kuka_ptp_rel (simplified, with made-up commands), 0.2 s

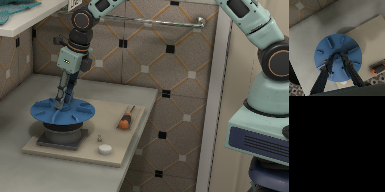R joints -22 40 -8 91 4 34 8, 624 164 155, 26 3 -97, 9 -100 0, 31. Torso joints 423. Base. Camera -207 1276 752, 41 -83 -38, -88 -47 7

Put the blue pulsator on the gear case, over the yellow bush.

PTP_REL {A1 -0.28, A2 0.47, A3 -0.22, A4 0.06, A5 0.08, A6 -0.50, A7 0.59}
GRIP(0.3)
